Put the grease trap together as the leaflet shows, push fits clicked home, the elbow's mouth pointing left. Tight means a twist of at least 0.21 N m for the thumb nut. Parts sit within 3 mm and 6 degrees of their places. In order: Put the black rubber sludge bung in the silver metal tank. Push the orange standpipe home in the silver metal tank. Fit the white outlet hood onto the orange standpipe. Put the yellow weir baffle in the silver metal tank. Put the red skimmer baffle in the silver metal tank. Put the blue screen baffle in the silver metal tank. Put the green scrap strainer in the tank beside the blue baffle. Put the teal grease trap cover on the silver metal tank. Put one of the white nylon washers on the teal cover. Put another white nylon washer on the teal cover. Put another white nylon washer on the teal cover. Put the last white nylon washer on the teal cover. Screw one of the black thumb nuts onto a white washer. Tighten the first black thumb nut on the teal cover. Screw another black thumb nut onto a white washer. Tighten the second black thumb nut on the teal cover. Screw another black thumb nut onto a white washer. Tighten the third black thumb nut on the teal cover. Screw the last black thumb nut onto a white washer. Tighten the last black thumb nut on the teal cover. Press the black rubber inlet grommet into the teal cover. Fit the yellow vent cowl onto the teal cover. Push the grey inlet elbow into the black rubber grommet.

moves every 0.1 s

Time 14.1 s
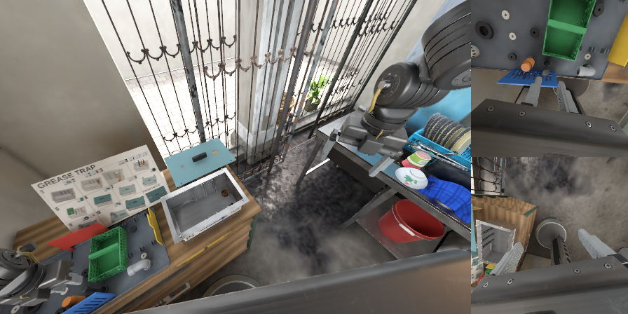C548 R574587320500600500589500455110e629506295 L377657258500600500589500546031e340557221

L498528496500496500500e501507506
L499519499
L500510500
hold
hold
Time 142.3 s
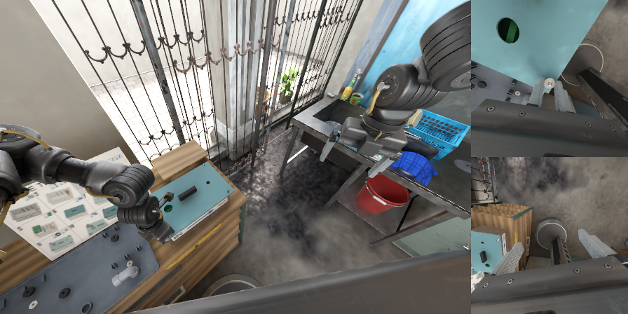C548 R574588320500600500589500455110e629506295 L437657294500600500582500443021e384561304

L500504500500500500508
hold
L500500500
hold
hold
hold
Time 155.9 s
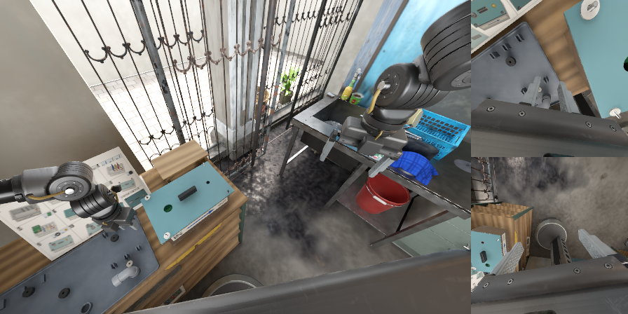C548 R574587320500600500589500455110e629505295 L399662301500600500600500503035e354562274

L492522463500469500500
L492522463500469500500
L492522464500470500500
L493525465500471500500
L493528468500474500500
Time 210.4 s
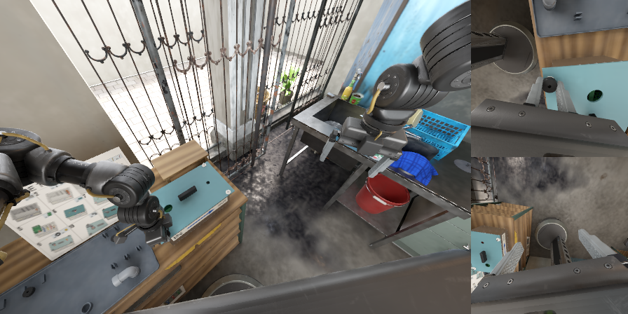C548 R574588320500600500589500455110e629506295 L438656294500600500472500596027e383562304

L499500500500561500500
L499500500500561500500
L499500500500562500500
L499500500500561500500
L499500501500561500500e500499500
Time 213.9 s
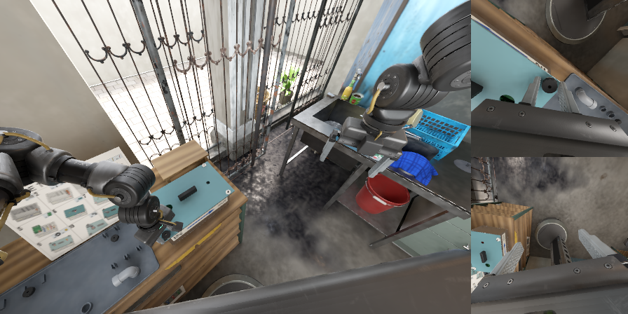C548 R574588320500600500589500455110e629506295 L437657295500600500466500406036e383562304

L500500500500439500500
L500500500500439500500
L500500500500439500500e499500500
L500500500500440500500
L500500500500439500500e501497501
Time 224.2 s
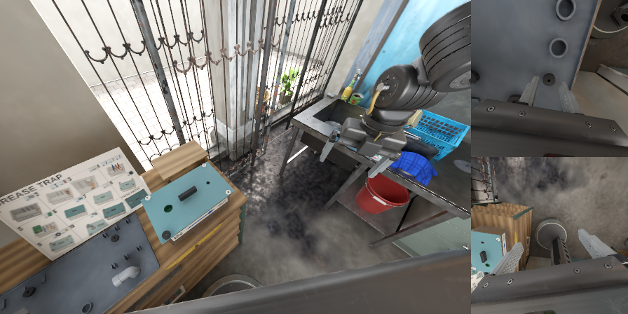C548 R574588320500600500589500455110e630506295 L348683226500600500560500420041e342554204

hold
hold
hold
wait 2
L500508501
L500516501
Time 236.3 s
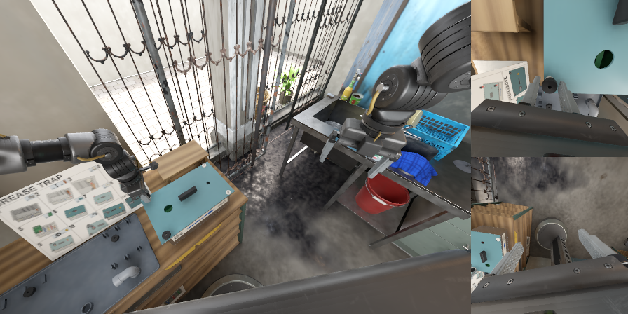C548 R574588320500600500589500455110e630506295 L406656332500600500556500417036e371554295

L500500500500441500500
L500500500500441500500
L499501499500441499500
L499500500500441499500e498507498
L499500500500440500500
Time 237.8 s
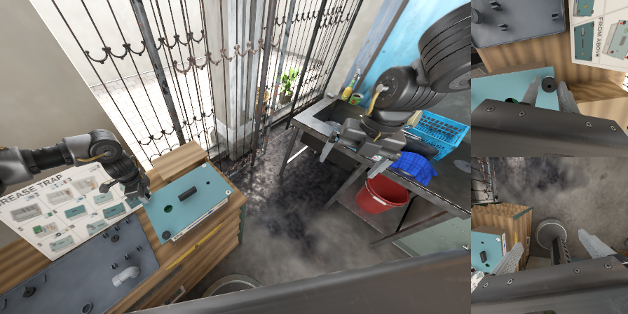C548 R574588320500600500589500455110e629506295 L406657332500600501460500592036e368564291

L500500500500441500500
L500500500499440500500
L500500500500440500500e501500501
L500500500500440500500
L500499500500441500500
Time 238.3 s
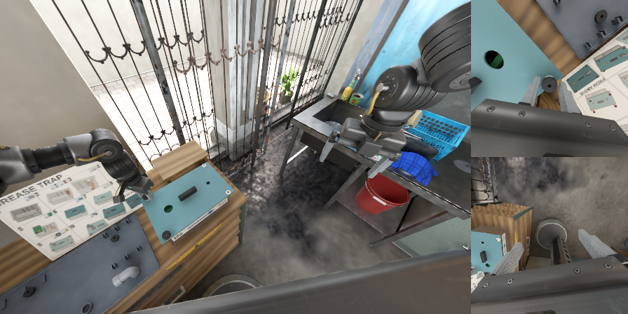C548 R574588320500600500589500455110e629506295 L406657332499600500401499517036e368563292

L500500499500445499500e499506498
L499500499500462499500
L500500500
L500500500500497500500
hold
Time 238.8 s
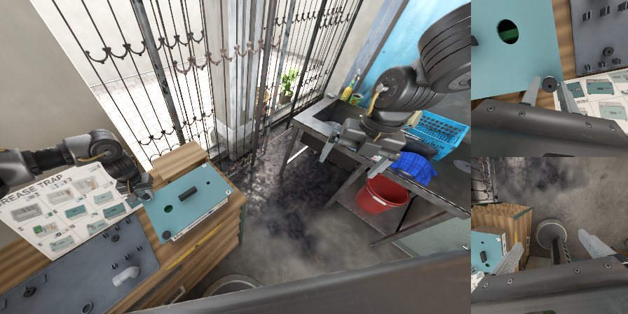C548 R574589320500600500589500455110e629506295 L406657332500600500403500474036e368565291

hold
L500500500500503500464
L500500500500509500500
L500500500500527500500
L500500500500544500500
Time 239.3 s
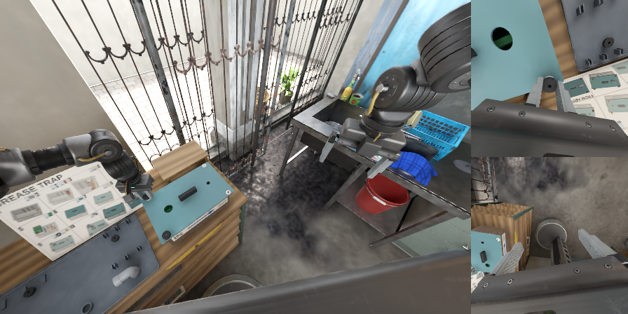C548 R574589320500600500589500455110e629506295 L406657332500600500400500496025e368565291

L500500500500556500500
L500500500500559500500e502490504
L500500500500559500500
L500500500500559500500
L500500500500559500500
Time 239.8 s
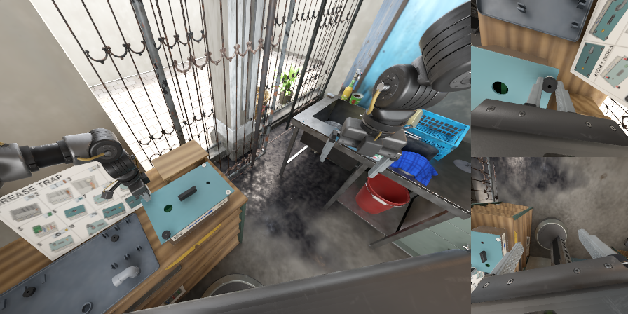C548 R574588320500600500589500455110e629506295 L406656332500600500440500580025e369561292

L500500500501557500500e502490503
L500500500501544500500
L500500500501530501500
L500500501501521500500
L500500501500520500500
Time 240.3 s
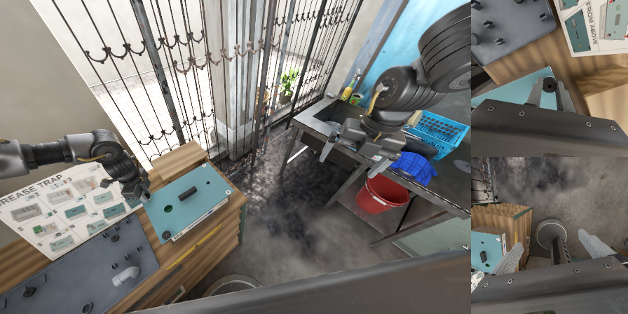C548 R574588320500600500589500455110e629506295 L406657332500600500497500600025e370558293

L500500501500519500500
L499500501501522500500
L500500501501534500500
L500500501500548500500
L500500501500556500500e504490504
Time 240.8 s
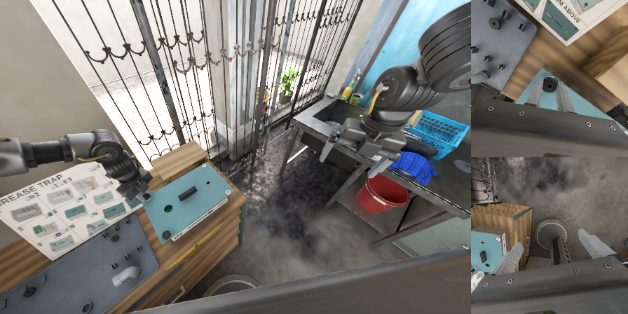C548 R574588320500600500589500455110e629506295 L406657332500600500551500586025e370557294

L500500501501559500500
L500500501501558500500
L500500501500559500500e505490504
L500500501500559500500
Re500499500 L500500501500560500500e501497501
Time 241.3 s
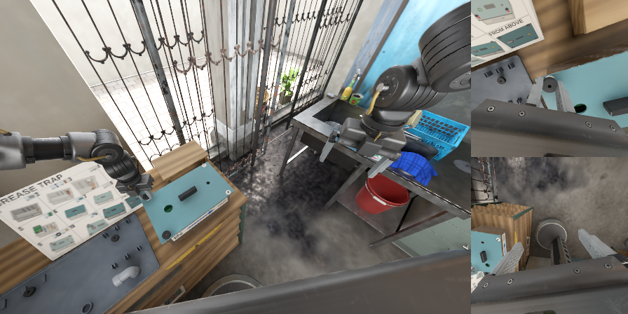C548 R574588320500600500589500455110e629506295 L406657332500600500600500506025e372552296

L500500501500559500500
Re500500500 L500500501500558500500e498504498
L501500501500558500500
L501500501500558499500e498502499
L501500501500560500500
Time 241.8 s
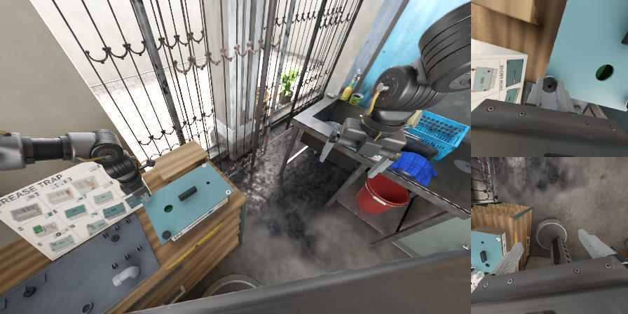C548 R574588320500600500589500455110e630506295 L406657332500600500562500421025e372552296

L501500501500560500500
L501500501500560500500e499501500
L501500501500559500500
L501500501500558500500
L501500501500555500500
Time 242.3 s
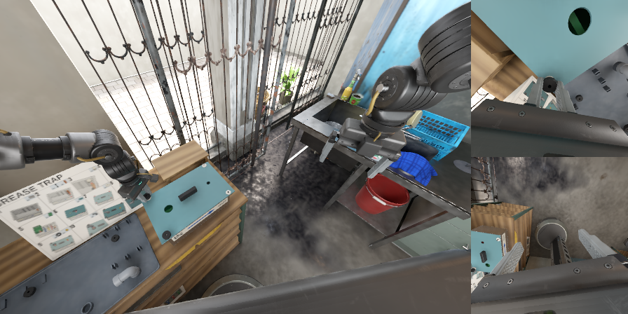C548 R574588320500600500589500455110e630506295 L406657332500600500469500405025e372551296

L501500500500537500500
L501500500500517500500
hold
hold
hold
L501500500500497500511
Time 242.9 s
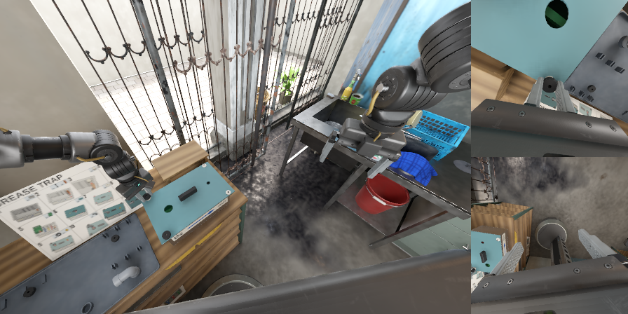C548 R574588320500600500589500455110e630506295 L406657332500600500447500415025e373550296

L501500500500491500500
L501500500500473500500
L500500500500455500500
L499500500500444500500
L499500500500441500500
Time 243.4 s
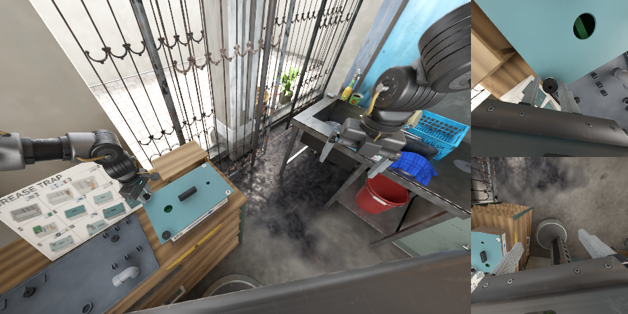C548 R574588320500600500589500455110e629506295 L406657332500600500495500400036e371553295

L499500500500440500500
L500500499500440500500
L500500500500440500500
L501500500500441499500e498507498
L500500500500441499500
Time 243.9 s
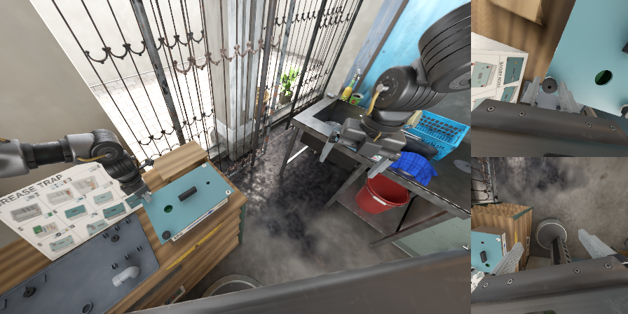C548 R574588320500600500589500455110e629506295 L406657332500600500581500442036e370558293

L500500500500442500500
L499501499500441500500
L500500500500441500500
L500500499500441500500
L501499501500441500500
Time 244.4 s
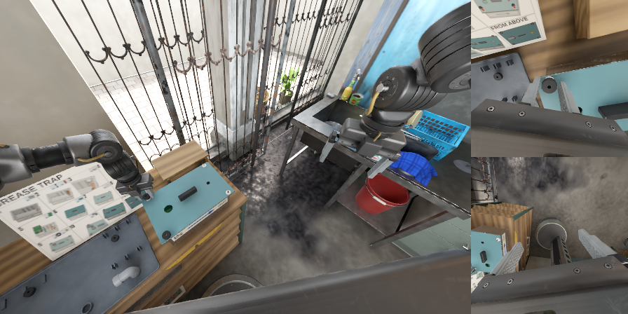C548 R574588320500600500589500455110e629506295 L406657332500600500594500535036e369562292

L500500500500441500500e499507498
L500500500500441500500
L500500499500441500500e500499500
L500500500500440499500e501496502
L500500500500441499500
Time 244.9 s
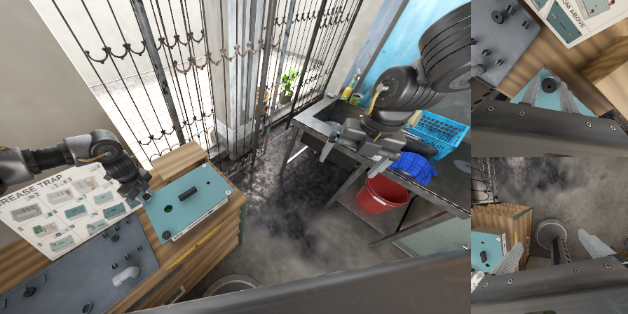C548 R574588320500600500589500455110e629506295 L406657332500600500523500597036e368563291

L501501500500441499500e500501500
L500500500500441500500e501500501
L500499500500441500500
L500500499499441500500e501500501
L500500499500441499500e500499500
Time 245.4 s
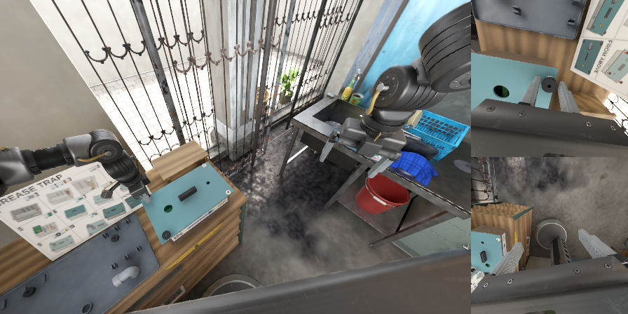C548 R574588320500600500589500455110e629506295 L406657332500600500431500572036e368564291

L500500500500441500500
L500500500500440500500e499505498
L500500500500440500500e500500500
L499499500500444500500e500496501
L500499500500463500500
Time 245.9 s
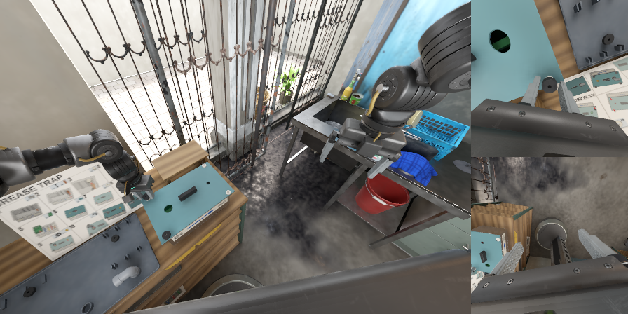C548 R574588320500600500589500455110e629506295 L406657332499600500401500484036e368564291

L501500500500483499500
hold
hold
L500500500500503500464
L500500500500509500500
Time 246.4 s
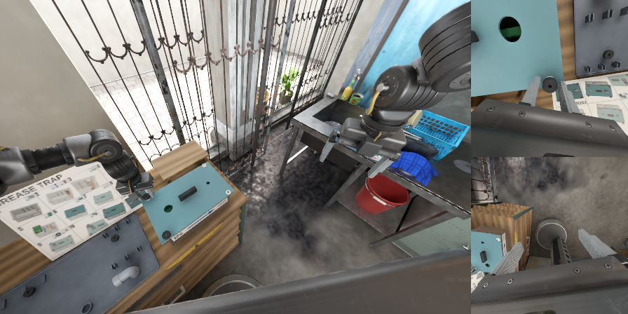C548 R574588320500600500589500455110e629506295 L406657332500600500405500470036e368564291

L500500500500527500500
L500500500500545500500
L500500500500557500500e501490502
L500500500500559501500
L500500500500560501500
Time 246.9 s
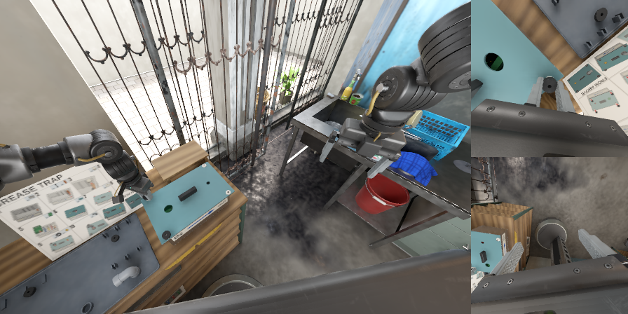C548 R574589320500600500589500455110e629506295 L406657332500600500408500539025e369561292

L500500500500560500500
L500500500500560500500e503489504
L500500500500559501500
L500500500501559500500
L500500500501559500500
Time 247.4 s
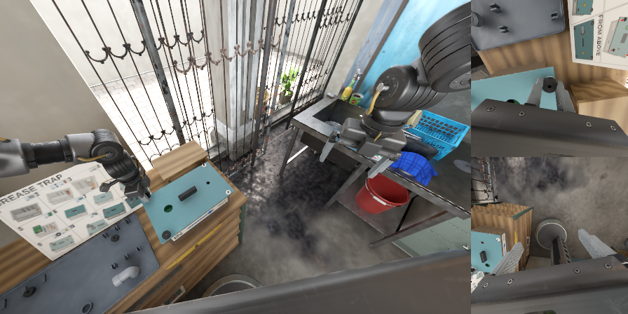C548 R574588320500600500589500455110e629506295 L406657332500600500482500598025e370557294

L500500501501559500500e504488505
L500500501501559500500
L500500501501559500500
L500500501501559500500
L500500501501559500500e499498500
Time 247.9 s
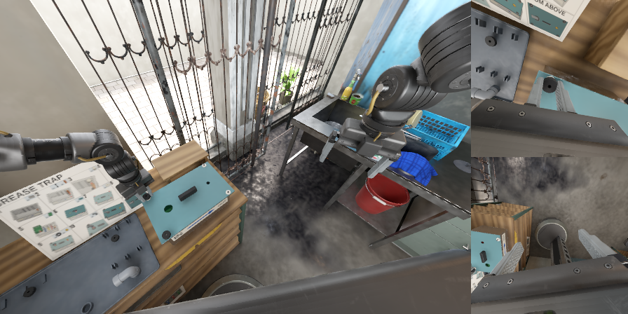C548 R574588320500600500589500455110e629506295 L406657332500600499572500570025e372552296

L500500501501560500500
L500500501501560500500
Re500500501 L500500501501560500500e499501499
L500500501501560500500
Re499500501 L500500501501559500500e498504498
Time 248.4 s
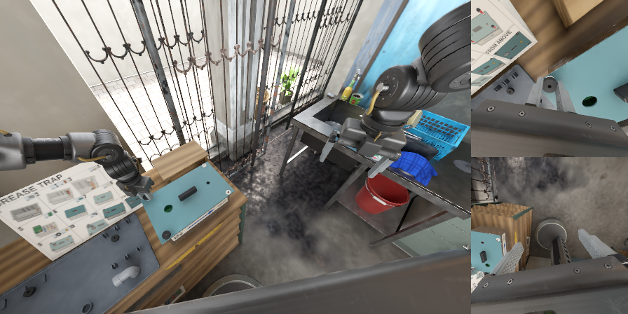C548 R574588320500600500589500455110e629506295 L406657332500600500598500478025e372552296

L501500501501560500500
Re499500500 L501500501501560500500e500500500
L501500501500560500500e499502500
L501500501500560500500
L501500501501560500500e499502499
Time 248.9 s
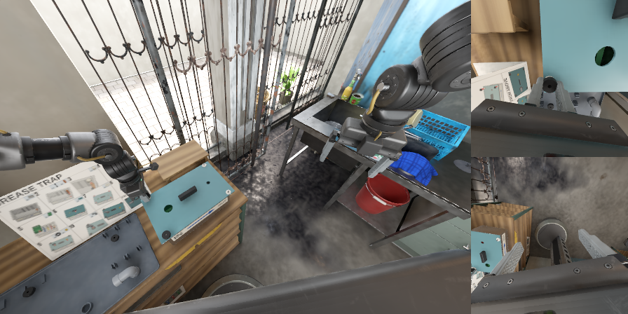C548 R574588320500600500589500455110e630506295 L406656332500600500535500406025e372551296

L501500501500559500500
L501500501500559500500
L501500501500556500500
L501500500500538500500
hold
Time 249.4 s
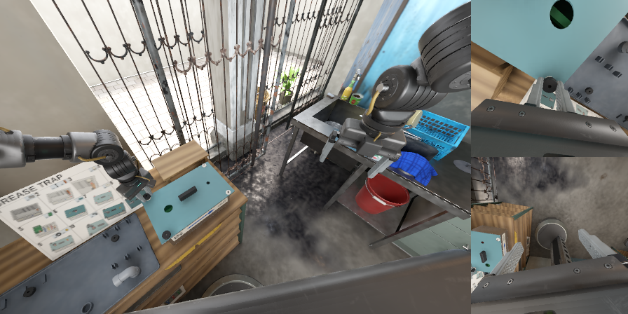C548 R574588320500600500589500455110e629506295 L406657332500600500449500414025e373550297

hold
L501500500
hold
L501500500500498500511
L501500500500496500500
L501500500500483500500
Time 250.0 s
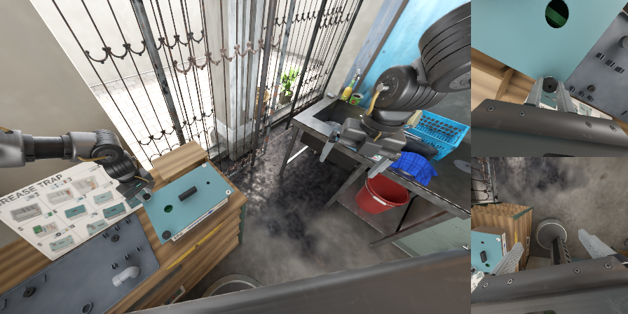C548 R574588320500600500589500455110e630506295 L406657332500600500448500415033e373550297

L500500500500463500500
L500500500500447500500
L499500499500440500500
L499501499500440500500
L500500500500439500500
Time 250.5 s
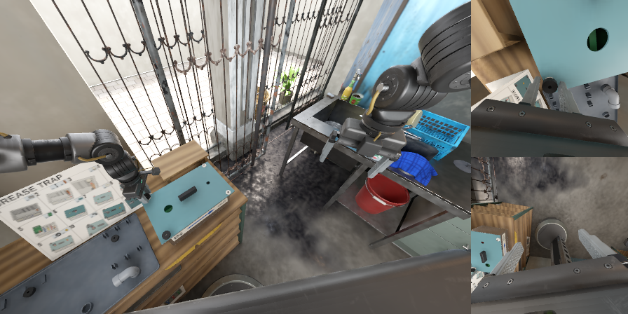C548 R574588320500600500589500455110e630506295 L406657332500600500524500403036e371554295

L500500500500440500500
L500500500500440500500
L500500500500440500500
L500500500500441500500e497507496
L499500500500440500500
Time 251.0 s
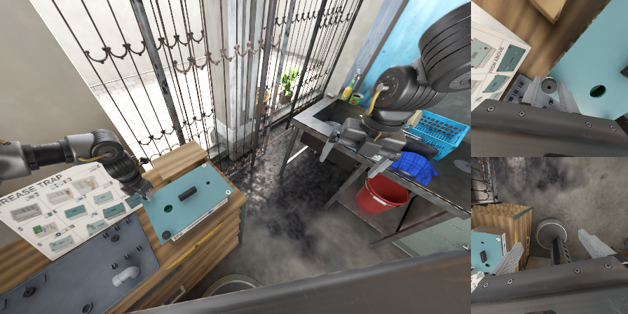C548 R574588320500600500589500455110e629506295 L406657332500600500595500468036e369560293

L500500500500440500500
L500501499500439500500
L501500500500440500500
L500500499500440500500e498506497
L500500500500440500500
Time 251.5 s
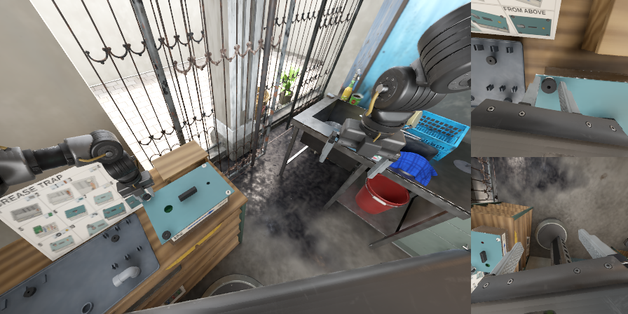C548 R574589320500600500589500455110e629507295 L406658332500600500579500562036e368564291

L500500500500440500500e500502500
L500500500500441500500e501500501
L500499500500440500500
L500499500500439500500e500499500
L500500500500439500500e501497502
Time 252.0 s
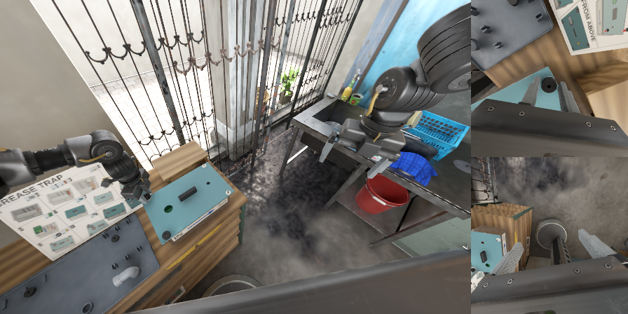C548 R574589320500600500589500455110e629507295 L406658332500600500490500600036e368565291

L500500500500440500500
L501500500500440499500e500500500
L500501499500441499500e499498499
L500500500500441500500
L500500499500440500500
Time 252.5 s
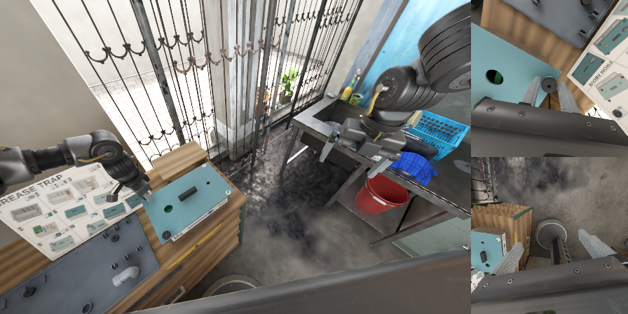C548 R574588320500600500589500455110e629506295 L406658332500600500412500547036e368564291

L500500500500439500500e500499500
L499499500500440499500
L500499500500452499500
L500500499500474500500
L500500500500491500500
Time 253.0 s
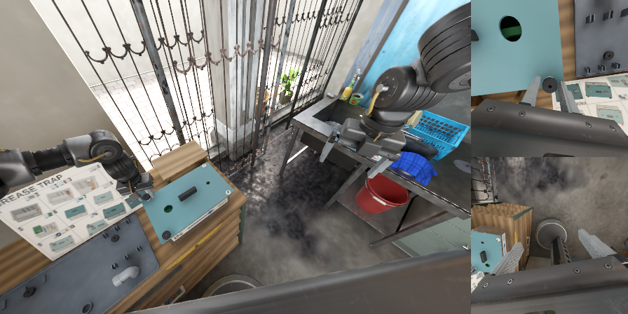C548 R574589320500600500589500455110e629506295 L406657332500600500406500466036e368565291

hold
hold
L500500500500503500464
L500500500500509500500
L500500500500527500500e501494502
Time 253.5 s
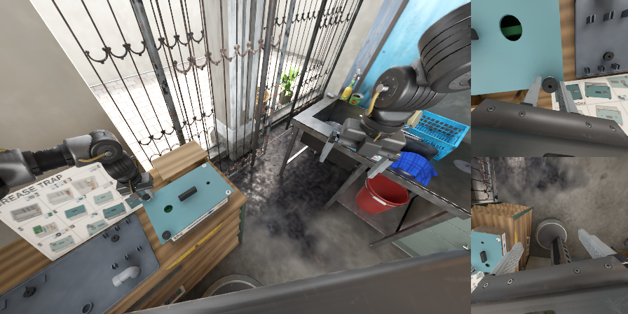C548 R574589320500600500589500455110e629506295 L406657332500600500405500469026e368565291

L501500500500546500500
L500500500500557501500
L500500500500560501500e502491503
L500500500500560500500
L500500500500560500500e502488503
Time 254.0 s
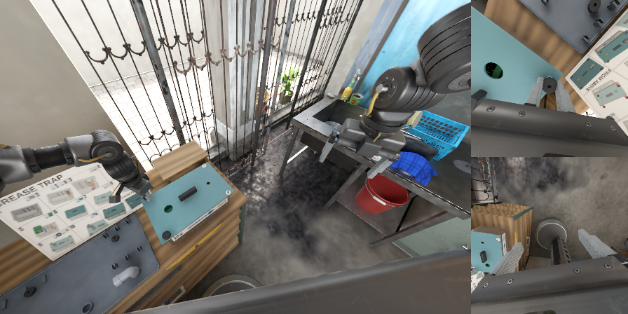C548 R574589320500600500589500455110e629507296 L406658332500600500415500553025e369562292

L500500500500560501500
L500500500501560500500
L500500500501560500500
L500500500501560501500e504489505
L500500501501560501500
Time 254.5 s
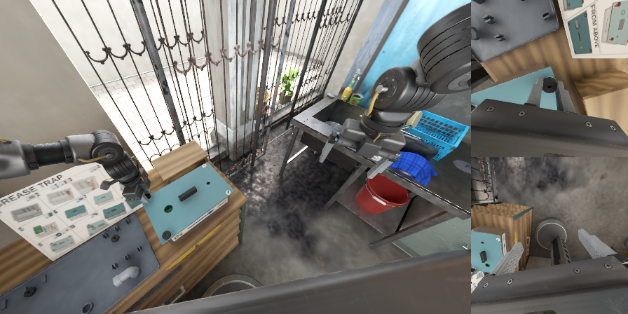C548 R574589320500600500589500455110e629507295 L406658332500600500498500600025e370557294

L500500501501560501500
L500500501501560500500
L500500501501560500500e503488504
L500500501501560500500e502494502
L500500501501560500500
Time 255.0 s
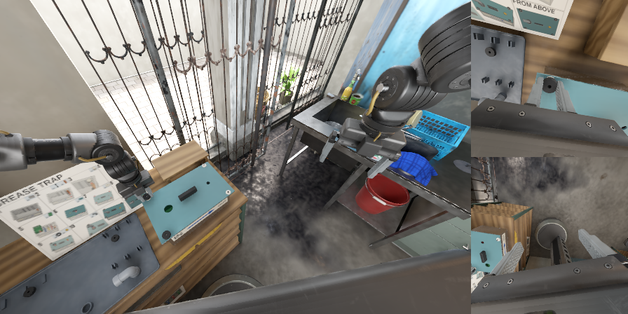C548 R574588320500600500589500455110e629506295 L406657332500600499583500556025e372552296

L500500501501560500500
L500500501501560500500e498502499
L500500501501560500500
L500500501501560500500e497503498
L501500501501560500500
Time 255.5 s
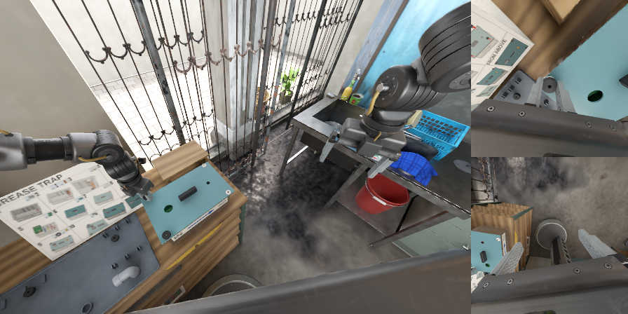C548 R574588320500600500589500455110e630506295 L406657332500600500592500461025e372552296

L501500501500560500500
Re500500501 L501500501500560500500e499502499
L501500501500561500500
L501500501500560500500
L501500501500560500500e499502500
